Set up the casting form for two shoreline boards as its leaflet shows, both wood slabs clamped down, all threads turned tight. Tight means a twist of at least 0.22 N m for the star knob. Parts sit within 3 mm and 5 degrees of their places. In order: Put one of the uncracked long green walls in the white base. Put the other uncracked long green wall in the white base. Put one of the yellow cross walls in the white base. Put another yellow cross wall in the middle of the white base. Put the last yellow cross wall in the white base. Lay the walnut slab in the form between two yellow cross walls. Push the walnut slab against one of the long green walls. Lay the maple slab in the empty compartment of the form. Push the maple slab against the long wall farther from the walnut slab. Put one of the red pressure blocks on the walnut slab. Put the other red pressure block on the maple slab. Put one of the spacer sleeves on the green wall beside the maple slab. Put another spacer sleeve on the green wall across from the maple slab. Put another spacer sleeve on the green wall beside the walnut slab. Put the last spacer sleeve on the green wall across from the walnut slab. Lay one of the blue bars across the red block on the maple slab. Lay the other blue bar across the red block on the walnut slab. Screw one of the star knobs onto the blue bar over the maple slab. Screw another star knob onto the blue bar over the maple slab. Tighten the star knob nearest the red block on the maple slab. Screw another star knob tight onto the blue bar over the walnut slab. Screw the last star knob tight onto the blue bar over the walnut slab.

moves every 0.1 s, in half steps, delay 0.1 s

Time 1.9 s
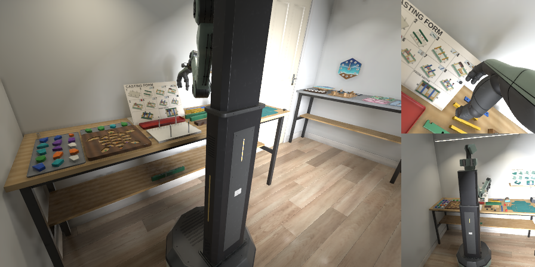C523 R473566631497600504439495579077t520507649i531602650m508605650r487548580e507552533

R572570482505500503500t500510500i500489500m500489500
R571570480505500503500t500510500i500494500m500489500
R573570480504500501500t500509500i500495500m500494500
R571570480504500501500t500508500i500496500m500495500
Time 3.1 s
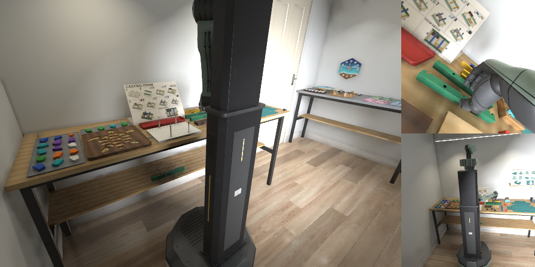C523 R514609620489599512438484576033t520530648i530582650m508583650r487549578e519560511

R500500500
R500500500
hold
hold
R500514498t500501500i500498500m500498500
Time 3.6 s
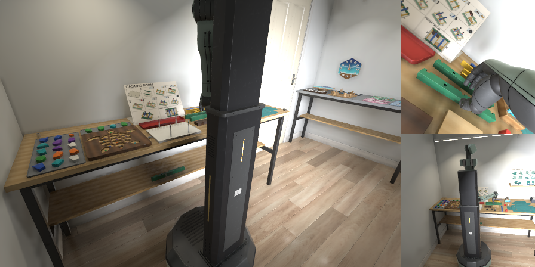C523 R514609620490599512438484577038t520528648i531585650m508585650r487548580e519560511

R502526498t500504500i500495500m500495500
R502528498
R500524498t500504500i500495500m500495500
R500518498t500503500i500495500m500495500
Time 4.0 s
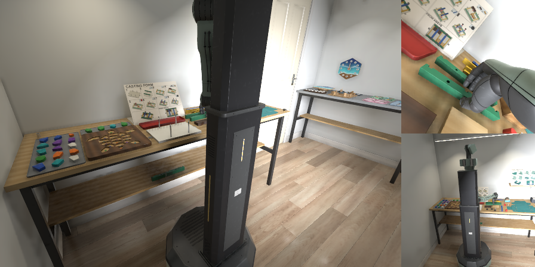C523 R514614620490599512438484577030t520531648i531580650m508581650r487548580e519560510

R500514498t500503500i500495500m500495500
R500510500t500503500i500495500m500495500
R500506500t500504500i500495500m500495500
Ri500495500m500495500
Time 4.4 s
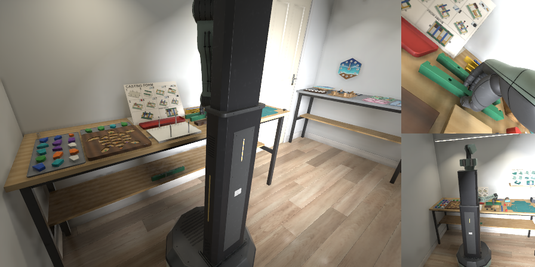C523 R514617620490599512438484577020t520535649i531574650m508574650r487548580e519560510

Rt500504499i500497499m500498499
Rt501515495i499493497m500494496r500500497
R500498498t502526491i498488495m499489494r500500496
R500482490t503529490i498487495m499487494
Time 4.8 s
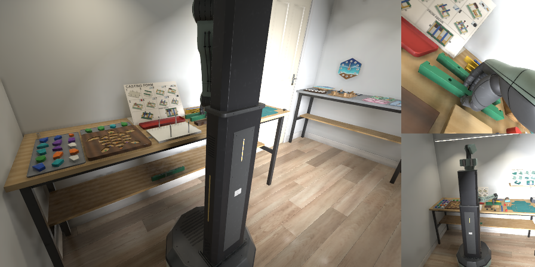C523 R514617619490599512438484577017t520537648i531572650m508573649r487549577e519560510

R500462478i498486495r500500496
R499444453t503528490m499487495
R499430431r500500497
R498428419r500501497
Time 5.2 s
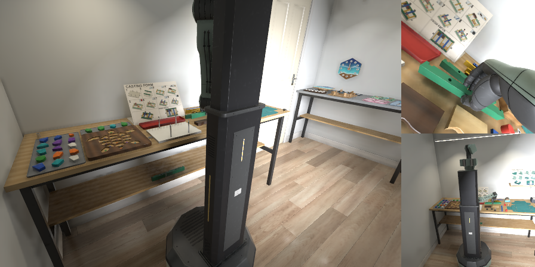C523 R514607612490599512438484577016t520537648i531572649m508573649r487549574e517561505

R498432417
R498436417i497486495r500501497
R500440418
R499460433r500501497
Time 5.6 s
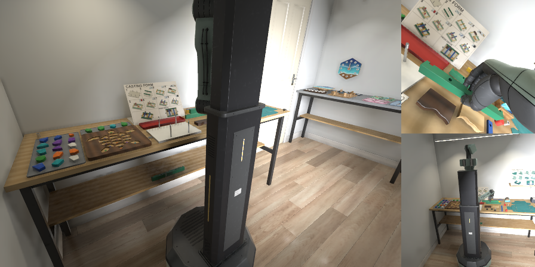C523 R514592593490599513438484577016t520537648i531572649m508572649r487550570e513562490

R499480453
R499492476
Rr499501499
hold
